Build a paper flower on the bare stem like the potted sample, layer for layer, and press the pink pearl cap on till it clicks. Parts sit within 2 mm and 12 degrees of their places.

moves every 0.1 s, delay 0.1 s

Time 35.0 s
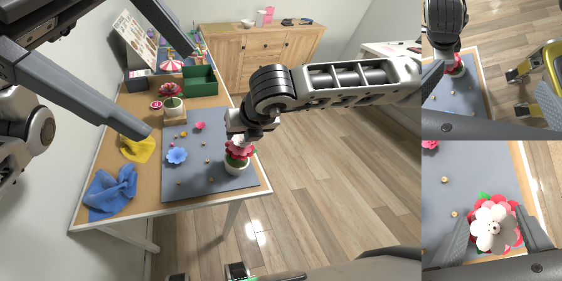C549 R521585328496592540599500511056e596529304 L491521286564576497476517404110e423543294

R500510500
R500514500
R500511500
R500505500500500500512
hold
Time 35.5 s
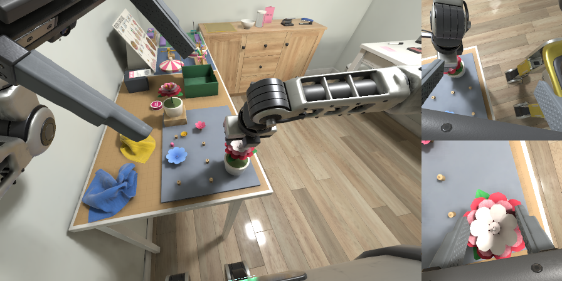C549 R521590328496592540599500511056e596532304 L491521286564576497476517404110e423543294

hold
hold
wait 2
R499492502
R496486505500498500500
R487493518501493501500e491493505
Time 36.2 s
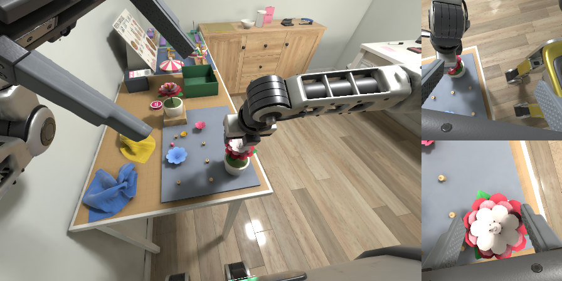C549 R521588328495592540599500512068e595532304 L491521286564576497476517404110e423543294

R477502531503489501486
R472508538503487501500
R471511539503486501500
R471513539503486502500
R471514539503486502500
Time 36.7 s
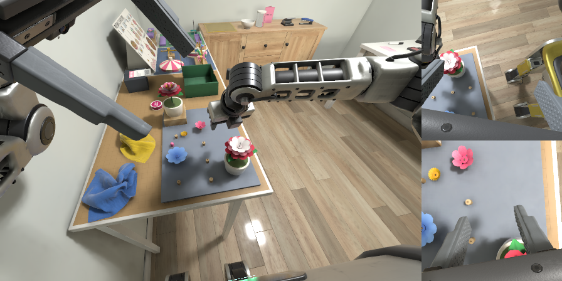C549 R508590346485590541594500533054e587531309 L491520286564576497476517404110e423542295

R471515538504486502500e476506509
R471516537504486502500e474509508
R473518536503486502500e473511507
R476521532503487501500e473514505
R483519523503491501500
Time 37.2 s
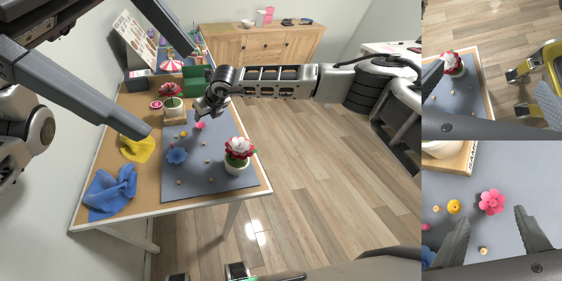C549 R492599367471587540582501557054e573537313 L491520286564576497476517404110e423543294

R490516512502495501500
R495510505
hold
hold
hold
R501505500500499500500
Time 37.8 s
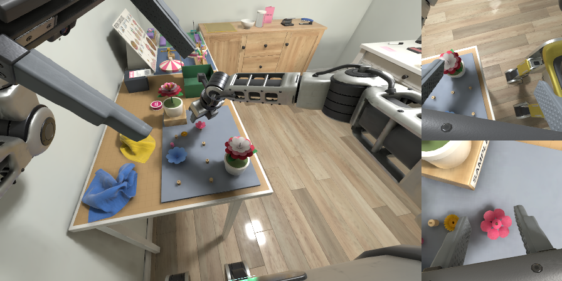C549 R488605372468586540578500562054e567541314 L491520286564576497476517404110e423543294

R500511500500498500500
R500516500500498500500
R499517500500498500500
R500513500
R500509499
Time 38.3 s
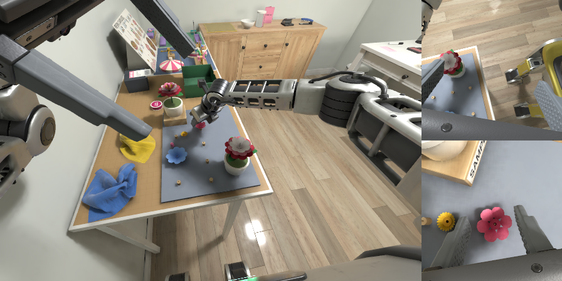C549 R488612372467586539576500565054e565545313 L491520286564576497476517404110e423543294

R500504500
hold
hold
R500500500500500500488
hold
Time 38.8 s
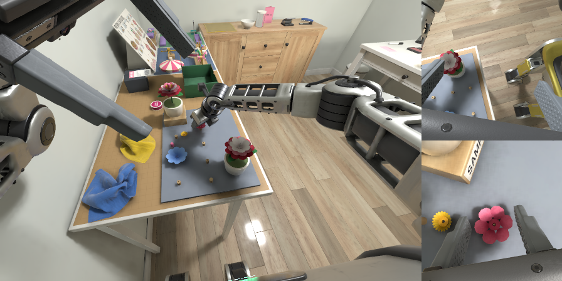C549 R488613372467586539576500565054e565546313 L491520286564576497476517404110e423543294

hold
hold
hold
hold
hold
R500500500500500500497
R500500500500500500496
R500500500500500500509
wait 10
R501490499500501500500
R503478497500503500500
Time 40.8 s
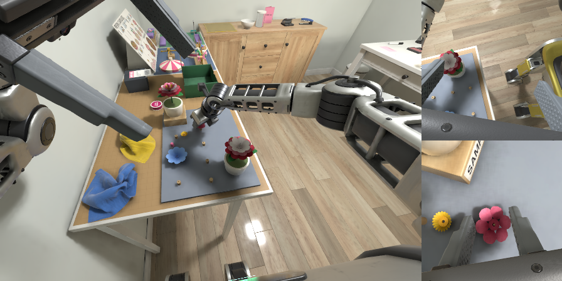C549 R488613372467586539576500565042e566545313 L491520286564576497476517404110e423543294

R509468489500506500500
R516465478500508500500
R522465470500510500500
R526469465500510500500
R528474462499510500500
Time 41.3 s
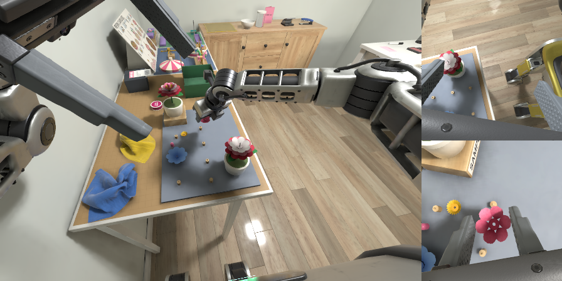C549 R496595361473585544585500553042e580536311 L491520286565576497476517404110e423543294

R529478460499511500500e529485489
R530480459500511500500
R531482458499510499500
R530486459499510499500
R529490460499510500500
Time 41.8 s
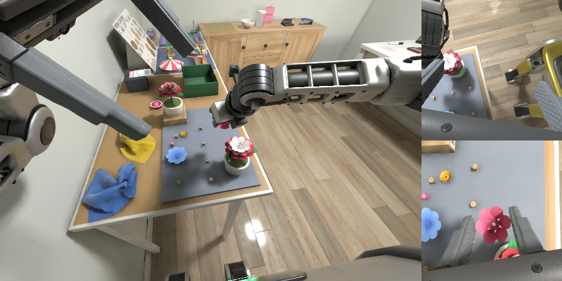C549 R513583339482585549593500536042e595530304 L491520286565576497476517404110e423543295

R523497468499507500500
R515503479499504499500
R507504490
R502502497
R500501499500500500500
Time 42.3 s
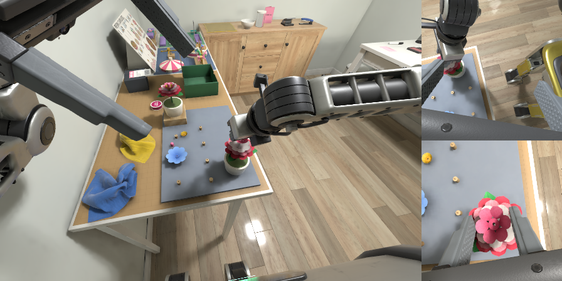C549 R521582327487586550596500527042e601531300 L491520286565576497476517404110e423543294

hold
hold
R500501500
R500503500
R500505500
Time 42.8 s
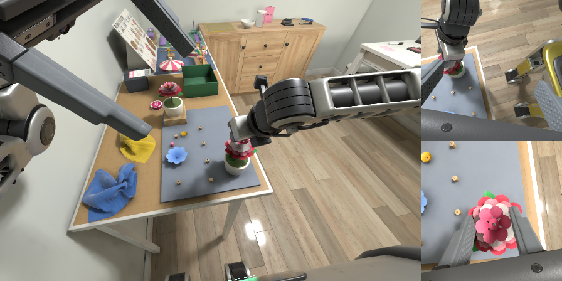C549 R521583326487586550596500527042e601531300 L491520286564576497476517404110e423543295

R500507500
R500508500
R500509499
R500507500
R500504500500500500512
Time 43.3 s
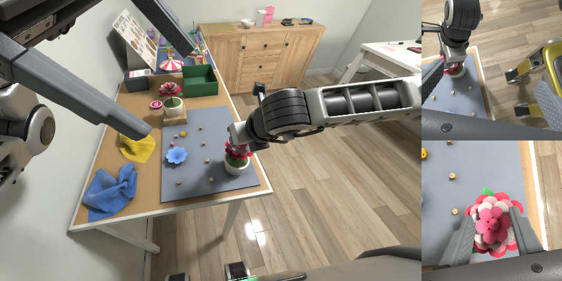C549 R521587326486586550596500527042e601533300 L491520286564576497476517404110e423543295

hold
hold
hold
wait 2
R496494503500497500500e497492502
R491489507500494500500
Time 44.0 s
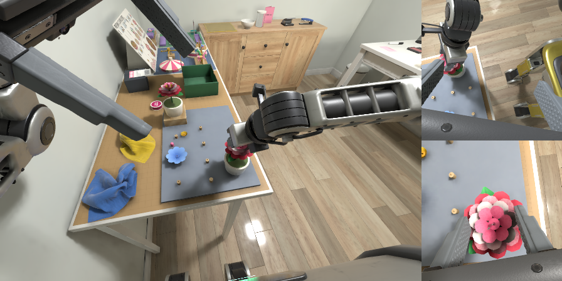C549 R521586327486586549596500529054e600532300 L491520286564576497476517404110e423542295

R483493512499489499500
R475500518498485499482
R472505521499483499500
R472508520499483499500
R473509519499483499500
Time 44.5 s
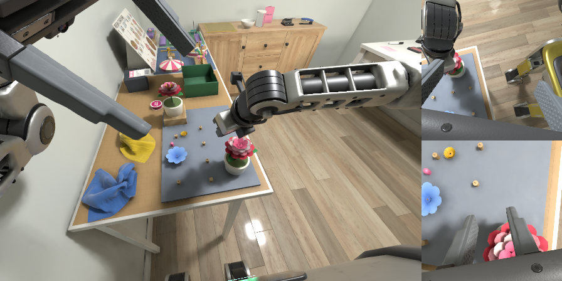C549 R508587336475587542584499553036e593531306 L491520286564576497476517404110e423542295

R473509520499483499500
R473510520499483499500
R473511519499482499500
R474511519499482499500
R474512519499483499500
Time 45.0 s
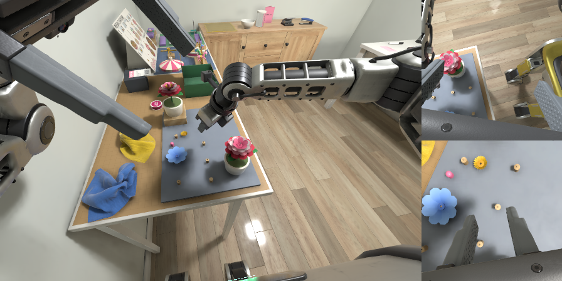C549 R493592347465589529562499578036e581533311 L491520286564576497476517404110e423542295

R475512518499483498500
R475513518500482498500
R475515518500482499500
R476516518499483499500
R478518517499483499500
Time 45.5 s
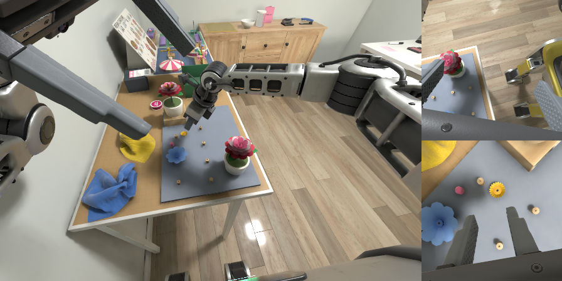C549 R479600357460591514533499594036e563539315 L491520286564576497476517404110e423542295

R479519516499484499500
R485519512500488499500
R491517507501492499500
R497511504
R500504502500499500500
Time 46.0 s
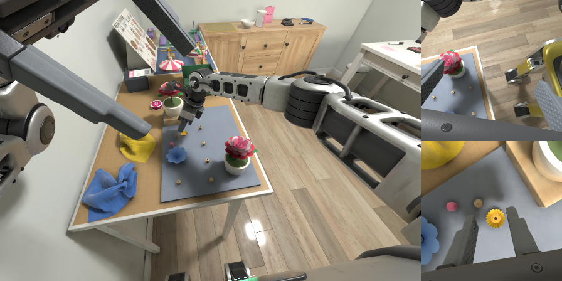C549 R471609362460591505514500599036e548545314 L491520286564576497476517404110e423542295

hold
hold
R500505500
R500511500
R499515499
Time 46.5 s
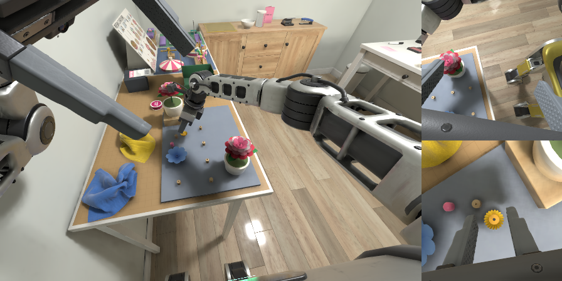C549 R471612362460591505513500599036e547547313 L491520286564576497476517404110e423542295

R500517500
R500513500
R500508500
R500504500
hold
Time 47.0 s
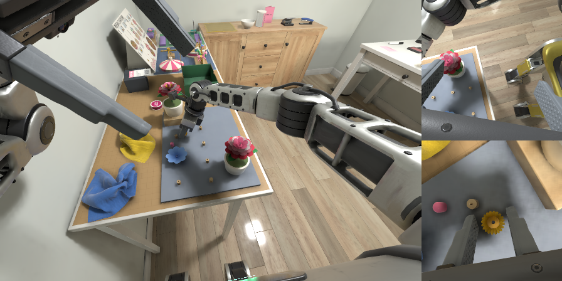C549 R471618362460591505513500599036e545550312 L491520286564576497476517404110e423542295

R500500500
R500500500500500500497
R500500500500500500496
hold
R500500500500500500497
hold
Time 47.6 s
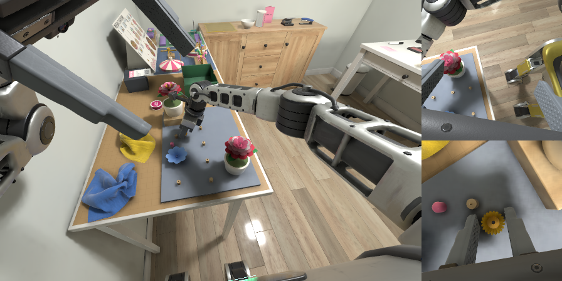C549 R471618362460591505513500599032e545550312 L491520286564576497476517404110e423542295

R500500500500500500497
hold
hold
hold
hold
R500490500500502500500
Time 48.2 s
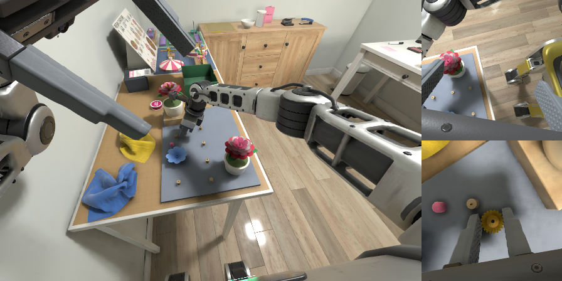C549 R471618362460591505513500599027e545550312 L491520286564576497476517404110e423542295

R502480499500504500500
R510470494500509500500
R520465487500514500500
R527465480500517500500e548470503
R531469476500517500500
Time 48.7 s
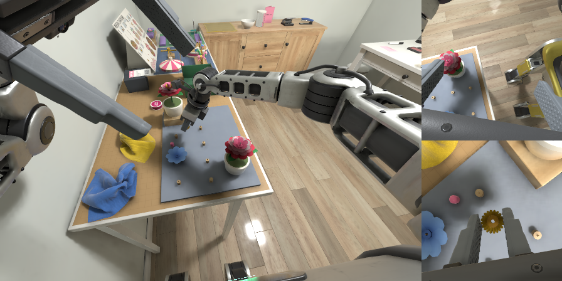C549 R479602357462591514533500594027e562539315 L491520286565576497476517404110e423543294

R535473474499517500500
R537477473499517500500
R538479473499518500500
R538481472499518499500
R539483471499517499500
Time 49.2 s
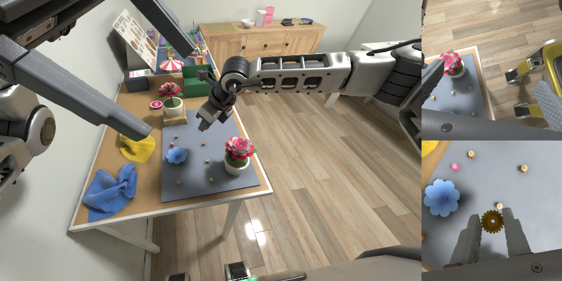C549 R499589342468591526563500578027e586529309 L491520286565576497476517404110e423543294

R540485471499517500500
R540487472499517500500
R537491473500516499500
R529498479500511499500
R519503486499506500500
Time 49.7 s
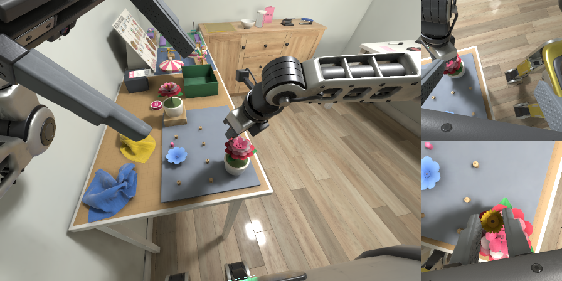C549 R519583328476591534582500557027e603526299 L491520286565576497476517404110e423543295

R510503493
hold
R500501500500500499500
hold
hold
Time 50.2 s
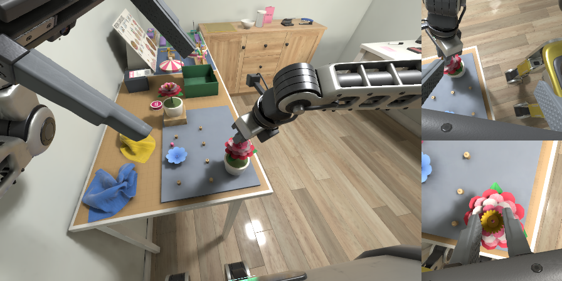C549 R521584326477591534583500555027e605527297 L491520286564576497476517404110e423543294

R500501499
R500503499
R500505499
R500506500
R500505500
R500503500500500500510
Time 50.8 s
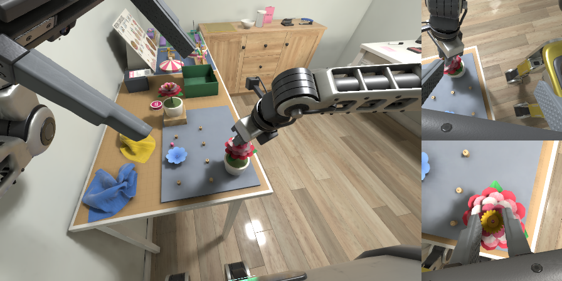C549 R521586326477591534583500555027e605528297 L491520286564576497476517404110e423543294

hold
hold
hold
hold
hold
hold
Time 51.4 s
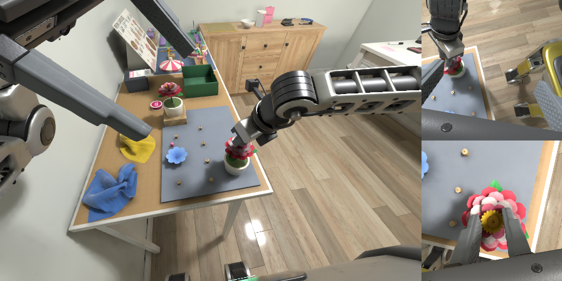C549 R521587326477591534583500555037e605528297 L491520286564576497476517404110e423543294

hold
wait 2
R495496502e495493504
R488492505501499501500e490493508
R475496510501497501500
R463502515501495501486
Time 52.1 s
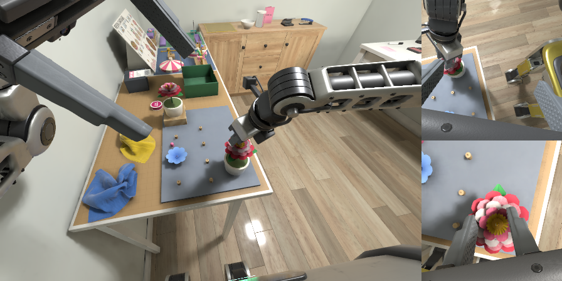C549 R518585327476591534583500556037e600527301 L491520286564576497476517404110e423543295

R457507517502494501500
R456510517502495502500
R456512518502495502500
R456514518503494502500e463509515
R457516517503494502500e463509512
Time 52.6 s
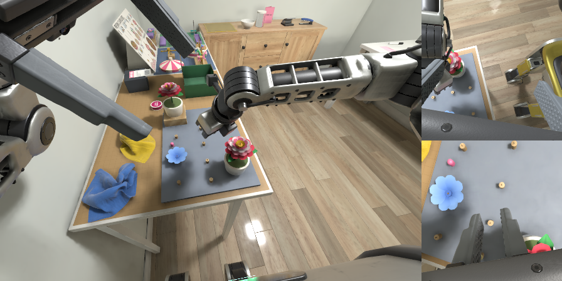C549 R494590337471589534576501565023e579531312 L491520286564576497476517404110e423543294

R457517517502495502500e461510510
R458518517502495502500
R459520516502494502500
R462522515502495502500
R466524514502496502500
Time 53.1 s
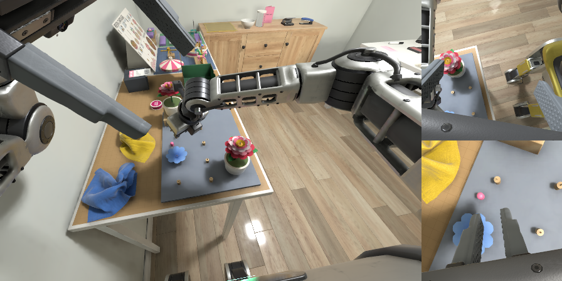C549 R470599346464587534569501572023e558538315 L491520286564576497476517404110e423542295

R477522510502497501500
R488518505502498501500
R496510502501499501500
hold
hold
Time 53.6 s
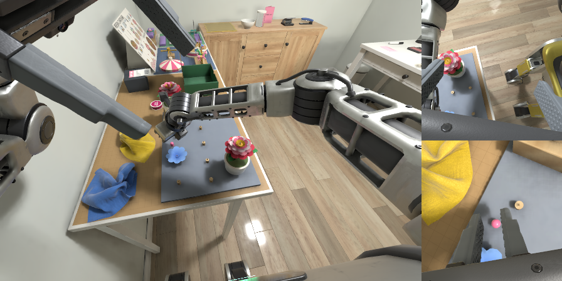C549 R461608349461586534566500575023e550543315 L491520286564576497476517404110e423542295

R500506500
R500512501
R500516501
R500517500
R500514499
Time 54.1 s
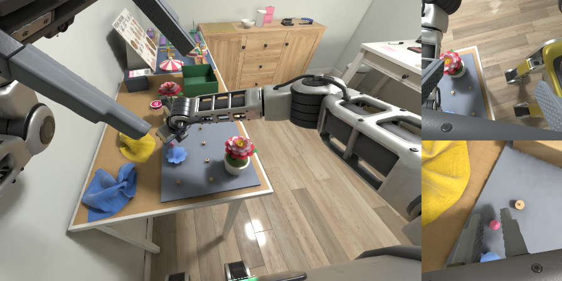C549 R461614349461586534566500575023e549547314 L491520286564576497476517404110e423542295

R501508500
hold
R500501500
R500500500500500500478
hold
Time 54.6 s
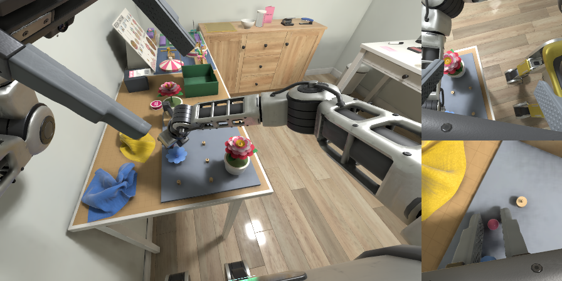C549 R461617349461586534566500575023e549548313 L491520286564576497476517404110e423542295

hold
hold
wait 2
R500491500
R503480500
R512470496500501500500e516480505
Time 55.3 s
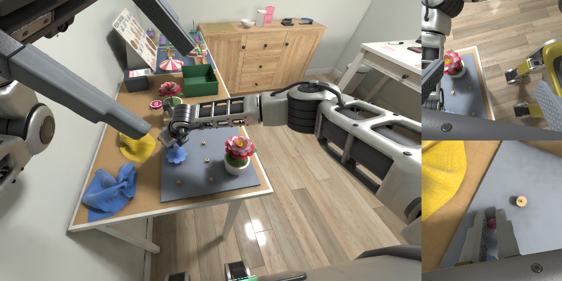C549 R461614349461586534566500575012e551546314 L491520286564576497476517404110e423542295

R522465492500502500500e525476505
R531466489500502500500
R537470488499502500500
R541473486499502500500
R543476485500502499500
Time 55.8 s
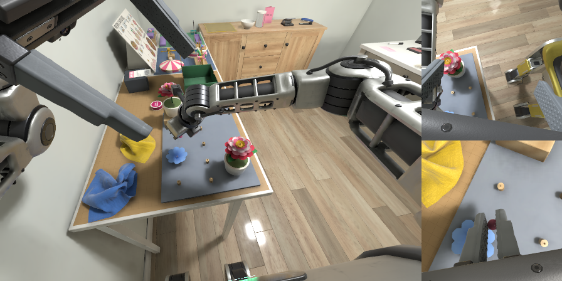C549 R477597344462585535569500573012e570535314 L491520286565576497476517404110e423543294

R544478485500502499500
R545480485499503500500e543484485
R546483484499503500500
R546485484
R546488484500502499500
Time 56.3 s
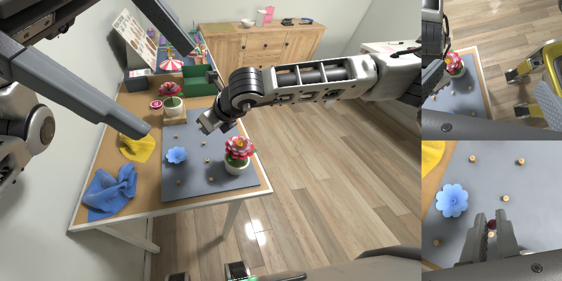C549 R501585336464585537572500570012e595528304 L491520286565576497476517404110e423542295

R543492485
R533498488499501500500
R522503492499501500500
R511503496
hold
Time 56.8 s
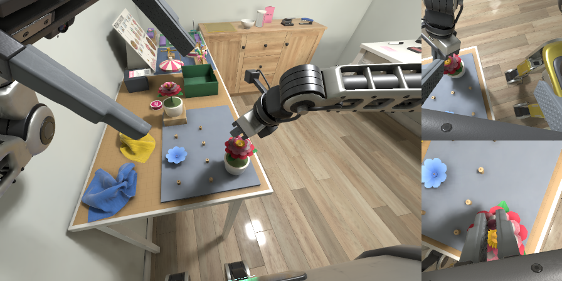C549 R519583329465586538573500568012e608528294 L491520286565576497476517404110e423542295

hold
hold
R502501495
R503501490
R502501492
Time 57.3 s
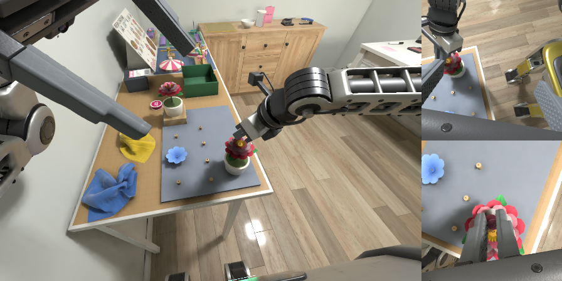C549 R520583328465586538573500568012e609528292 L491520286564576497476517404110e423542295

R501501497
R501502499
R500502500
R500504500
R500506500e499499501
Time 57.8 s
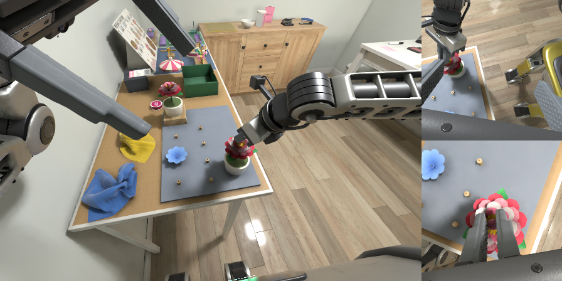C549 R521584326465586538573500568012e610529292 L491520286564576497476517404110e423542295

R500507500
R500506500
R500504500
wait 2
R500504500
R500506500
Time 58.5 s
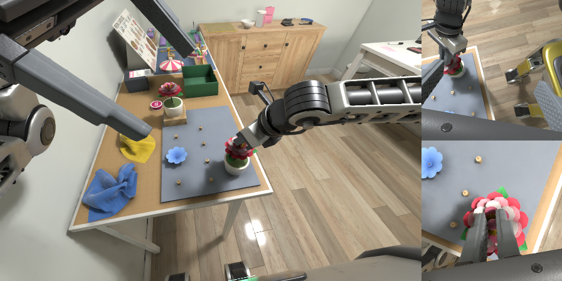C549 R521587326465586538573500568012e610529292 L491520286564576497476517404110e423543295

R500508500
R500509500
hold
R500509501
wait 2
R500504501
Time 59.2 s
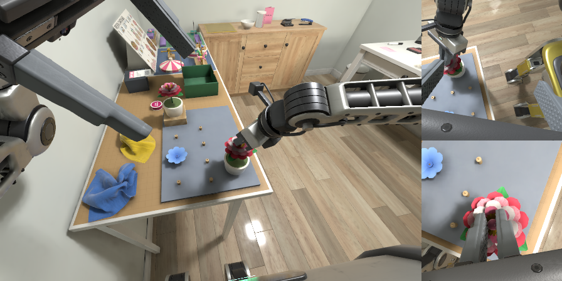C549 R520587326465585539573500568012e610530292 L491520286564576497476517404110e423543295

R500500500
R500499500
hold
hold
hold
R500499500500500500510
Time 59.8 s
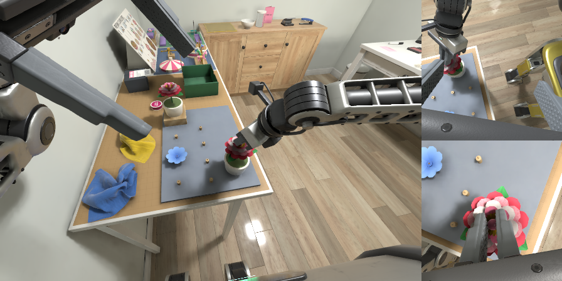C549 R521587326465586538573500568012e610529292 L491520286564576497476517404110e423543294

hold
hold
hold
R501498500
R502491499
R505482497
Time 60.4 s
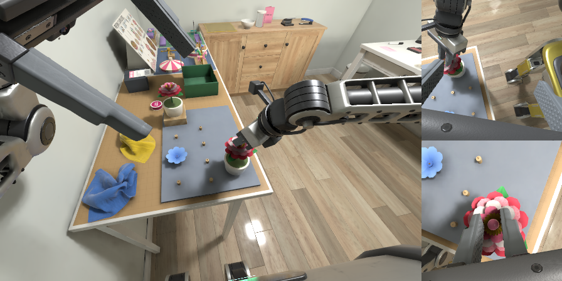C549 R521586326465586538574500568022e610529291 L491520286564576497476517404110e423543294

R517473495499500499500
R529468495498500498518
R538470499497500497500
R540476504497500497500
R533486507
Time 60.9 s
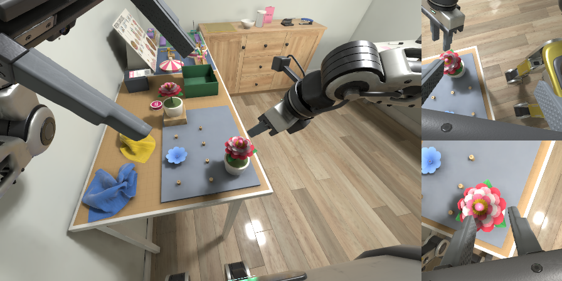C549 R535571325468588535574500568040e620524277 L491520286565576497476517404110e423543295

R523494506499500499500
R512498504
R504500502
hold
hold
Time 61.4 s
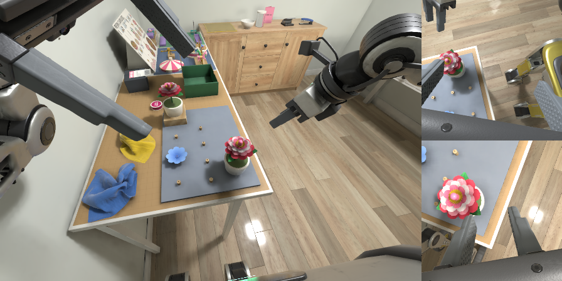C549 R544568327469589534574500568040e623525272 L491520286565576497476517404110e423543294

hold
hold
hold
hold
hold
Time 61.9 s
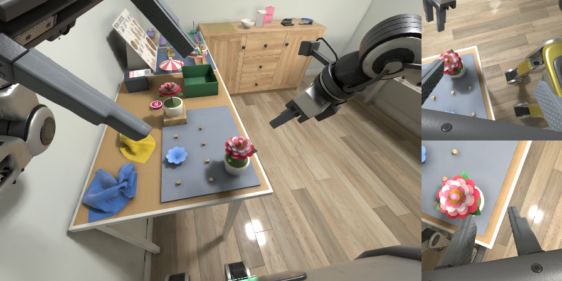C549 R543568327469589534574500568040e623525272 L491520286564576497476517404110e423543295

hold
hold
hold
hold
hold
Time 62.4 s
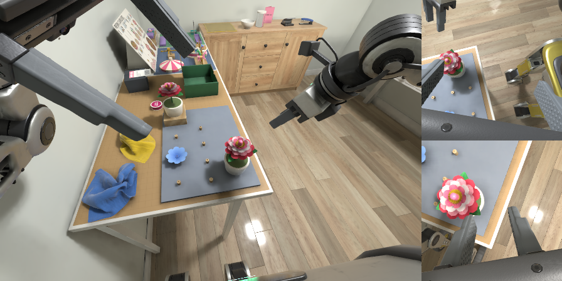C549 R543568327469589534574500568040e623525272 L491520286564576497476517404110e423543295

done
